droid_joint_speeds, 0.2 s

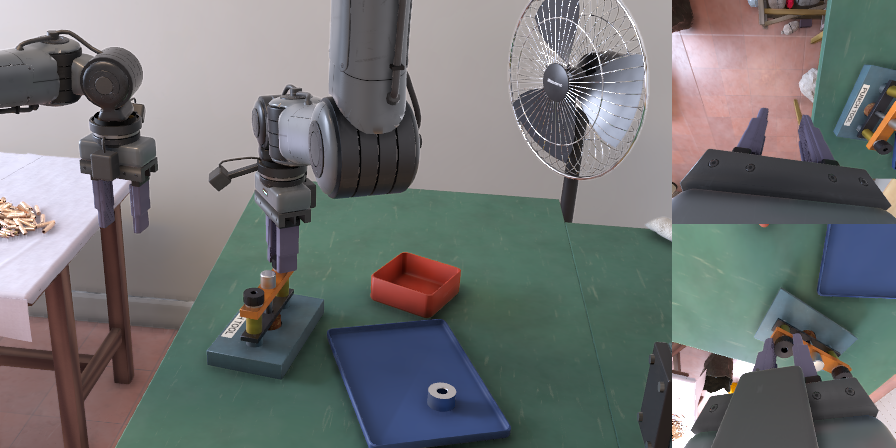R joints -3 3 -33 85 -2 -81 83, 341 -53 102, 0 0 -100, -74 -67 0, 26. L joints -15 6 -7 104 -68 -85 -104, 284 167 153, 0 0 -100, 0 -100 0, 44. Torso joints 699. Base. Camera -756 -457 702, 87 26 -42, 30 -95 3

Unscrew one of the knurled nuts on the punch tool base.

[0.11, 0.11, 0.02, -0.03, -0.96, 0.03, -1.14, 0.83, 0.00, 0.00, 0.00, 0.00, 0.00, 0.00, 0.00, 0.53, 0.000, 0.000, 0.000, 0.00]
